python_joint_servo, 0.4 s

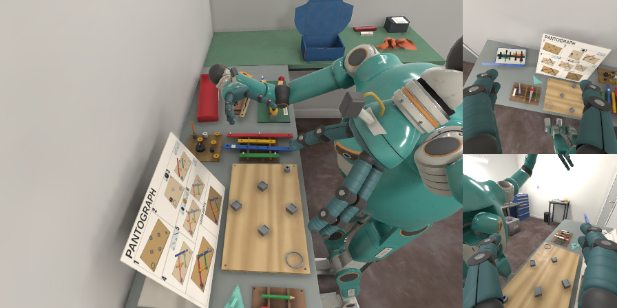R joints 56 31 -5 87 127 -95 33, 425 -66 314, -43 90 -8, 90 43 5, 126, tips 0 -73 146, 12 72 147, -12 72 147. L joints 74 119 -14 114 -68 85 -51, 378 376 494, 68 -2 -73, 3 -100 6, 126, tips 0 75 145, 12 -74 147, -12 -74 147. Torso joints 469. Base. Camera 480 649 809, 2 -73 -68, -100 3 -6
right.servo_j([0.985, 0.548, -0.094, 1.524, 2.218, -1.656, 0.575])
right.gripper.move(0.126)
right.move_thumb(0.000, -0.073, 0.146)
right.move_index(0.012, 0.072, 0.147)
right.move_middle(-0.012, 0.072, 0.147)
left.servo_j([1.285, 2.072, -0.236, 1.993, -1.184, 1.488, -0.896])
left.gripper.move(0.126)
left.move_thumb(0.000, 0.075, 0.145)
left.move_index(0.012, -0.074, 0.147)
left.move_middle(-0.012, -0.074, 0.147)
torso.move(0.469)
base.move(0.000, 0.000, 0.000)

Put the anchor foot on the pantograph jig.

right.servo_j([1.156, 0.665, -0.245, 1.280, 2.146, -1.851, 0.399])
right.gripper.move(0.094)
right.move_thumb(0.000, -0.057, 0.146)
right.move_index(0.012, 0.053, 0.147)
right.move_middle(-0.012, 0.053, 0.147)
left.servo_j([1.287, 2.073, -0.235, 1.992, -1.183, 1.488, -0.897])
